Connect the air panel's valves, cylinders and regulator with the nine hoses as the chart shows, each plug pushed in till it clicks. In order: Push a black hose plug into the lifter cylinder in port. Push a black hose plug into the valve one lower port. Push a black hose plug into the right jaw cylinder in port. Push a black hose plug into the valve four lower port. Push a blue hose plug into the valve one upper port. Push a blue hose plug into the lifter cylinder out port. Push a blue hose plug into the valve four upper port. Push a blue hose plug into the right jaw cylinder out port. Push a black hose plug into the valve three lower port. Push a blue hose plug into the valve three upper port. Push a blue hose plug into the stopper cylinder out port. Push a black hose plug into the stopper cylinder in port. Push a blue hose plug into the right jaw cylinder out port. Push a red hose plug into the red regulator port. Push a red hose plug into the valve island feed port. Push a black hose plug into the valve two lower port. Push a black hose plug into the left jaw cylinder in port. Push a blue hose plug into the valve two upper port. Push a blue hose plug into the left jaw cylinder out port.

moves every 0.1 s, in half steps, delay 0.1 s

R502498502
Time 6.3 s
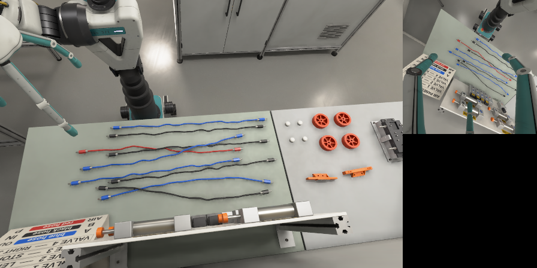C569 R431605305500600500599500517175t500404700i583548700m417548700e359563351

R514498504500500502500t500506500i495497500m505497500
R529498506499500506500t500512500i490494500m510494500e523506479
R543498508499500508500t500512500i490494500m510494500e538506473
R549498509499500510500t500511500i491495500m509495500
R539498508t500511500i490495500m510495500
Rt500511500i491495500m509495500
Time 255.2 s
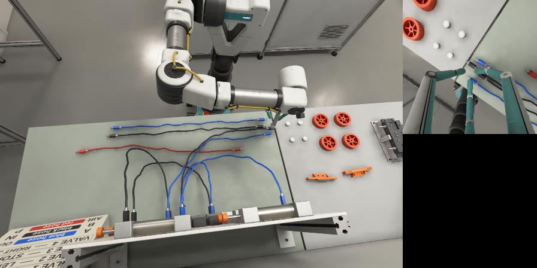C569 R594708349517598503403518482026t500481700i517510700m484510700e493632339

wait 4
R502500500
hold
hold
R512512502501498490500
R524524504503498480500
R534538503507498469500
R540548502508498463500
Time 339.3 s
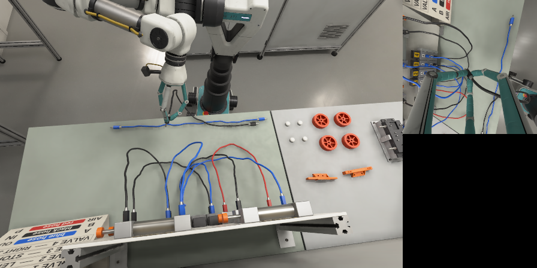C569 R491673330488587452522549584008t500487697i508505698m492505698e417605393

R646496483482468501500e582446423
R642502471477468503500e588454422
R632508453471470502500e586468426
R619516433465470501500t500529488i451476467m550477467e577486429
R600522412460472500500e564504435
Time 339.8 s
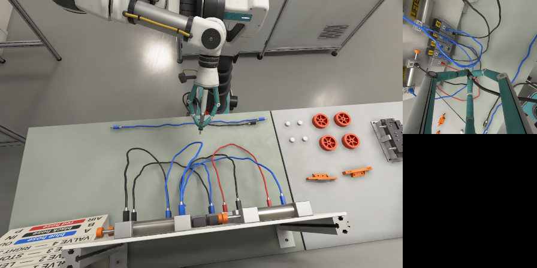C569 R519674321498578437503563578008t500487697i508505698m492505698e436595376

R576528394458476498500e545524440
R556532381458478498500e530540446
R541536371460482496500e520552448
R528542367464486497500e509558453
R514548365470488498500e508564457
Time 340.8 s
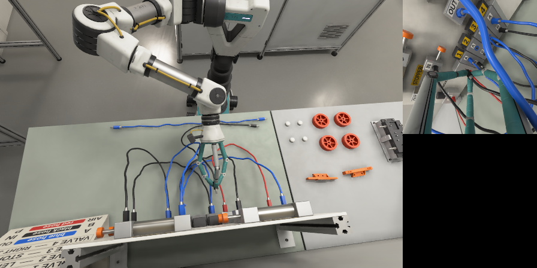C569 R523690274513549414493587549008t500487697i508505698m492505698e439613362

R418594451e456570508
R450602456e479572489
R479594465e497564479
R493566477e503546482
R499536490498500500500
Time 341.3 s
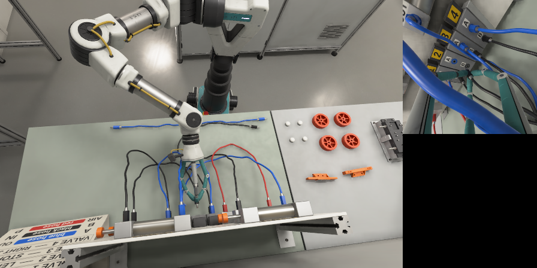C569 R513708265513549414493587549008t500488697i508504698m492504698e435625361

hold
hold
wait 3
R502500500
R503500496
R505500493498502500500
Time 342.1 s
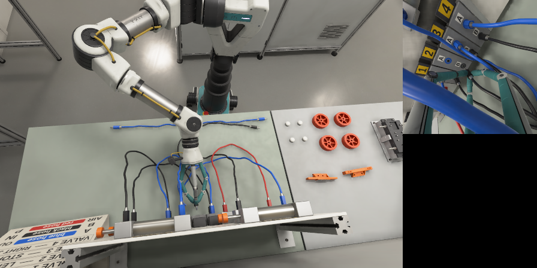C569 R512710264513549414493587548008t500488697i508505698m492504698e435626360

R506500489496504499500
R506500489
R504500486
R504498486
R504498486
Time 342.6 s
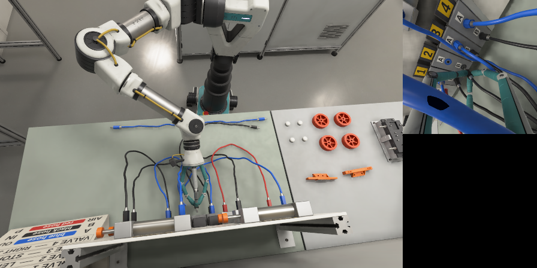C569 R513711262511548413494588547008t500488697i508505698m492504698e437628359

R504496484
R504496486
R504496486
R504496486e505496497
R502496484e509494495
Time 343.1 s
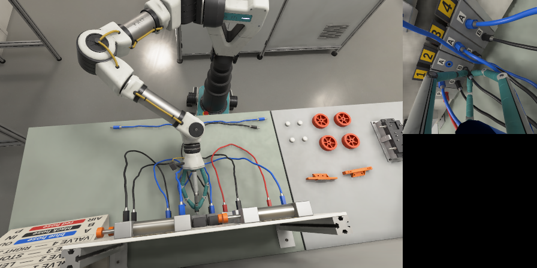C569 R513710259511548413494588547008t500488696i508505698m492505698e438628358

R503496482e509494495
R503494480e505498497
R505496479
R503494478
R504494476
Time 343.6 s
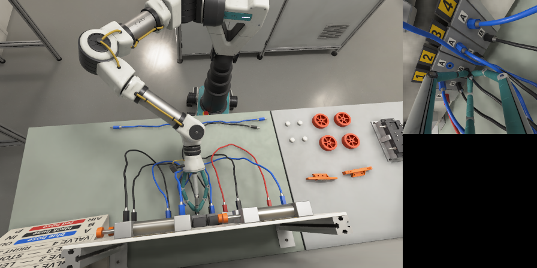C569 R514710257511548413494588547008t500489696i508506698m492506698e439627357

R504492474
R504492474
hold
hold
hold
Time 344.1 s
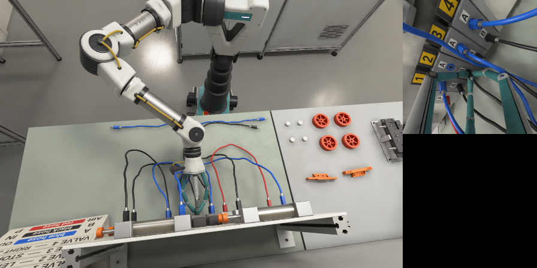C569 R514710256511548413494588548008t500490695i508507698m492507698e440627356

R501498490
R500500498
R499500504
R501500510
hold
R501498508
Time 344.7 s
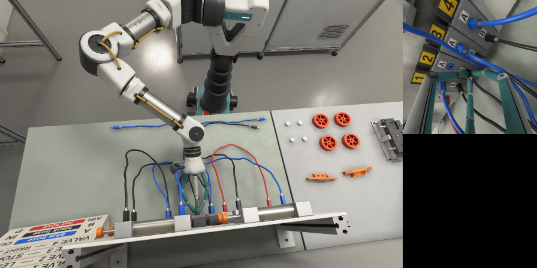C569 R514710256511547413494588547008t500489696i508505698m492505698e439628357

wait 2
Rt500532486i456474471m545474471
Rt500522491i467481481m533481481
Rt500504499i492495495m509495495
Rt500490503i510505501m490506501
Rt500489503i513507501m487508501
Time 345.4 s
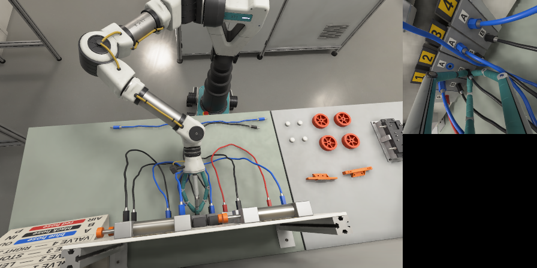C569 R514711256511547413494588547011t500486697i509505698m491505698e439628357

Rt500489503i513508502m487508502
Rt500496501i510507501m491506501
Ri507506501m494504501
R501498506
R498492524e486492510
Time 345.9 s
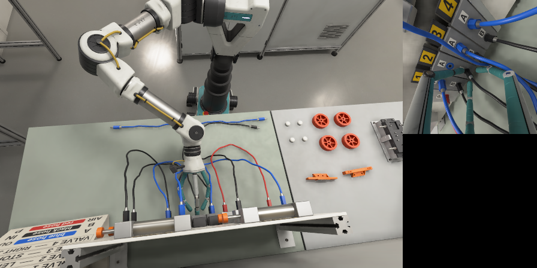C569 R514710257511548413494588547037t500477699i523512699m478513700e439628357

R497478546i502503500m498502500e479482519
R496446566i501502501e469464532
R503414577502500500500t500501500m499500501e465446543
R525392575504498501500i500500501e482430538
R554388571i499499500m501499500e505426523
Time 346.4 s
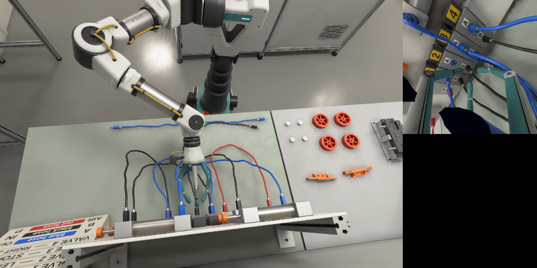C569 R513702267511548413494588547040t500476700i524515700m476514700e434620363

R581398569508494501500i497498499m502498499e525426510
R597410569510492501500i497497499m503498499e540430500
R589414582516486504500e528428514
R572416598519482505500e507428533
R552422611525474508500e484434554
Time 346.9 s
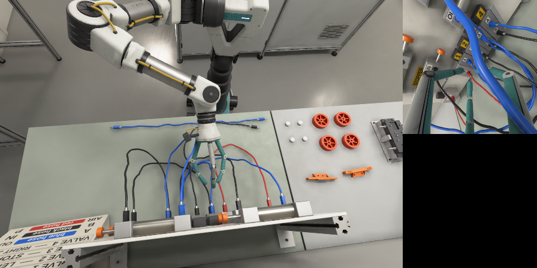C569 R528683281515553417490585553035t500477700i521512700m479512700e440605365

R543432618527468508500e471444562
R544450614529464510500e470460554
R551466605529460510500e478476539
R559482596528458512500e489488521
R564494588527456512500e497496506
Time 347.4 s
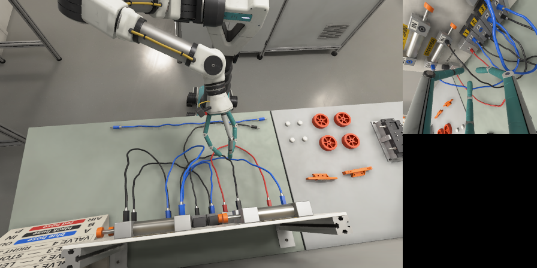C569 R538674304528569433472573563035t500477700i521512700m479512700e437596374

R567502583527456512500
R567506581524454514500
R569512579524454516500
R569518577522454517500
R570522575522456517500
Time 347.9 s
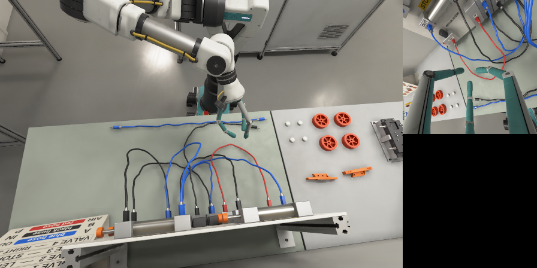C569 R552675322537582456446557562035t500477700i521512700m479512700e442596370

R570528575519456519500
R566532571517456521500e560510452
R563540566515456522500
R558546557513456522500
R553552550513456524500
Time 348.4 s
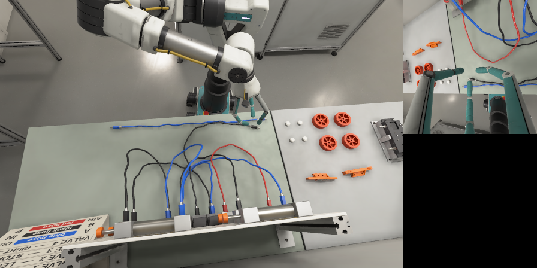C569 R564683337534591478422541548035t500477700i521512700m479512700e455597360

R548556544511456524500
R546562541510456526500
R545576539509458524500
R543588535509462522500e589538457
R533588525506474515500e568538466
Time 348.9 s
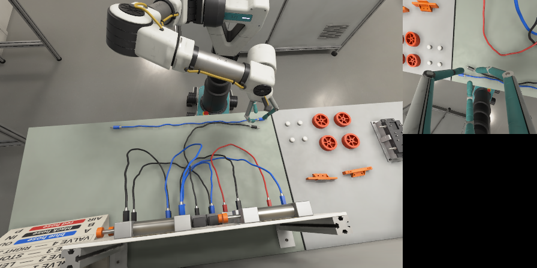C569 R573696347522597493406523524035t500477700i521512700m479512700e473604350

R520574515503486509500e546532477
R511546508e520526485
hold
hold
hold
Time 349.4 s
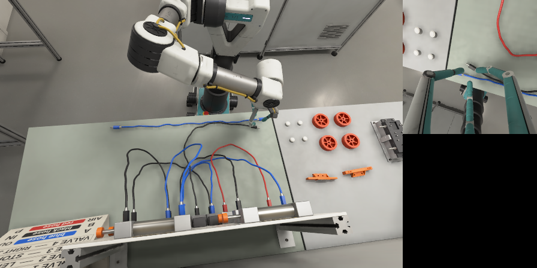C569 R576708349518598497403518516035t500477700i521512700m479512700e479608347

R502500502
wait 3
R502500502
hold
hold
R498514502500498502500t500504500i496498500m504498500
R494530501t500510497i487493496m512493496
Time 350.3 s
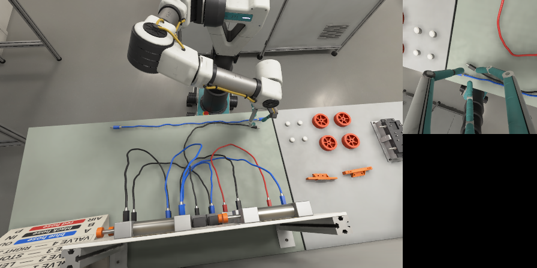C569 R576708349518598497403518516034t500477700i521512700m479512700e479608346

R490548499t500502500i498499500m501499500
R490558499500498502500t500506498i493496498m506496498
R492556499t500497501i504502502m497502502
R498550502500498500500t500498501
R500536502
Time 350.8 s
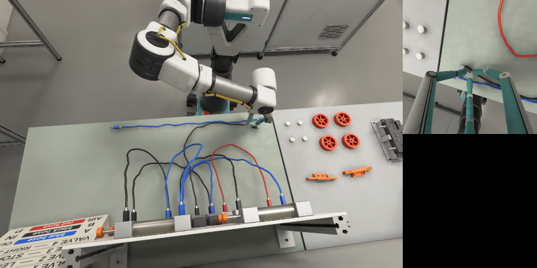C569 R574719349517599498403517515022t500482699i515509699m485508699e480614344

R502526502
R502518502
R504514503
R504510501
R506512501
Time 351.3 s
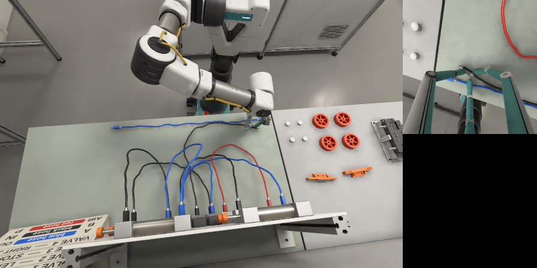C569 R574722349518598497403518514024t500482699i516509700m484509699e480616343

R508512499
R510512499t500498502
R508512499500500500500t500496502
R506514501499500496500t500494503e492504499
R504516501498500488500t500492503
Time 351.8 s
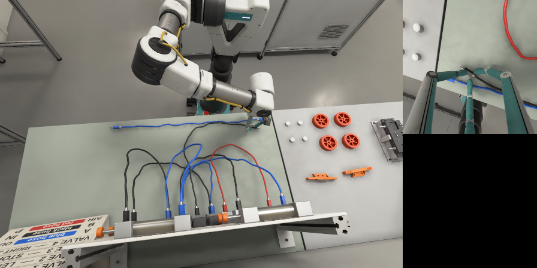C569 R575722349519598497403520514021t500487697i516509700m484509699e480616343

R502516500498500484500t500490504
R502516500498500488500t500489504
R502514502499500494500t500488504
hold
R502508502
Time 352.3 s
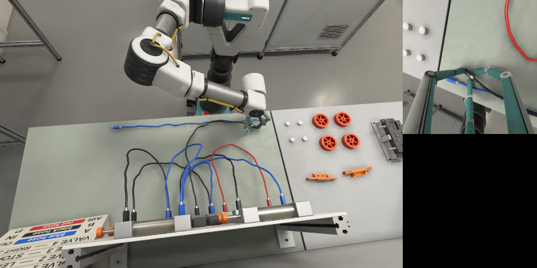C569 R576723348528596496405528514027t500478700i516509700m484509699e475618344

Rt500498501
hold
R502508502501500496500t500501500i495498500m504498500
R502512502498500486500t500502499
R502516502496500475500i495497500m504498500
R500516502495500467500i496497500m504498500
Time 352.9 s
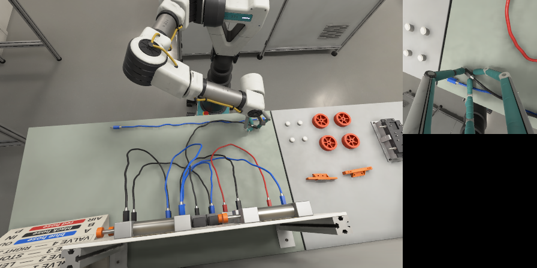C569 R576724348532595495406533514020t500480699i512507700m488507699e471620344

R500518502495500465500t500498501i500499500m504498500
R500518502495500463500t500499500i499500500m500501500
R500518502495500467500t500509497i491497497m508498497e427550515
R497518504496500469500t500511497i490498498e433548518
R499516504497500477500t500511497i489498497m510498498
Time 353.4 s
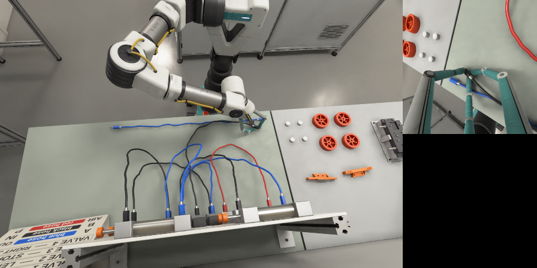C569 R577725348554584492417555512014t500480699i509503698m490503697e457628347

R499514504t500511497i488498497m511498497
Rt500512497i487497497m512497497
R502512502t500513496i485497496m513497496
R502508502500500500500t500514496i484496495m515496496
R502502502t500515495i483496494m516496495
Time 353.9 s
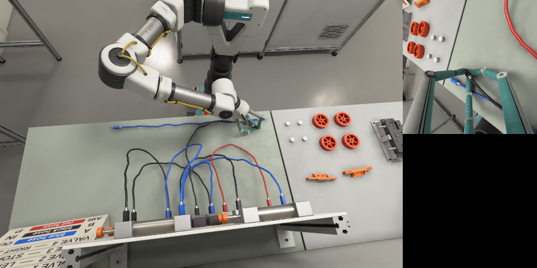C569 R577725348561579491422562511012t500481698i509502697m491502697e453630348

R502492502t500516495i481495494m517495494
R501482504t500517494i480494492m519494493
R501466504i478492491m521492492
R501450504i476488489m523488489
R502438502t500513496i475486488m525487488e482462515
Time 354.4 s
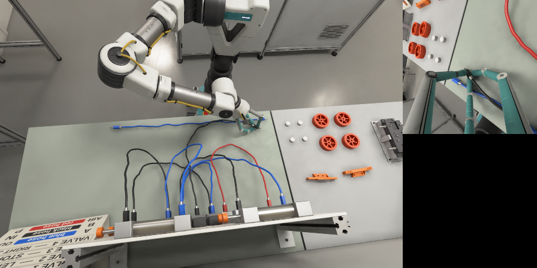C569 R577722348561579491422561511010t500487696i508505698m491505698e452628349

R502434502t500514495i474486487m527487487
R502446502t500515495i473486487m528487487
R502464502t500516494i471485485m529486485
Rt500517494i470485485m531486485
Rt500518494i468484484m532485484
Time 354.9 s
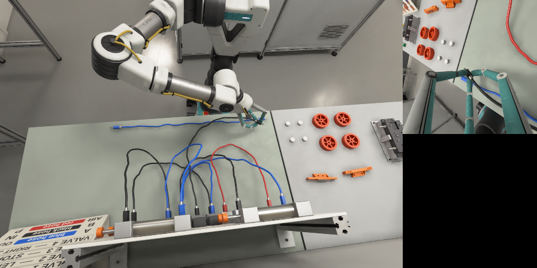C569 R577712348561579491422561511009t500487696i508505698m491504698e450622351

Rt500519493i467484483m533484483
Rt500520493i466483482m534484482
Rt500520492i465482480m536483480
Rt500521492i463482480m537483480
Rt500522491i462481478m538482478
Rt500523491i461481477m540481477
